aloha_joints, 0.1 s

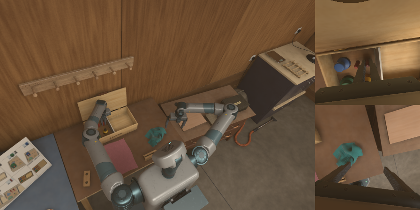R joints 111 74 -123 128 -94 76 -100, 440 -405 161, 0 0 -100, -45 -89 0, 128. L joints 82 6 -103 43 95 -75 37, 780 81 59, 0 0 -100, 0 -100 0, 15. Torso joints 752. Base. Camera -151 355 1537, 47 -42 -77, -51 -85 14
[1.439, 0.107, -1.792, 0.749, 1.654, -1.307, 0.645, 0.12, 1.941, 1.294, -2.149, 2.237, -1.635, 1.331, -1.750, 1.00, 0.752, 0.000, 0.000, 0.000]

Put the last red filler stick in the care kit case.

[1.438, 0.103, -1.791, 0.740, 1.655, -1.310, 0.640, 0.19, 1.941, 1.294, -2.149, 2.237, -1.635, 1.331, -1.750, 1.00, 0.752, 0.000, 0.000, 0.000]
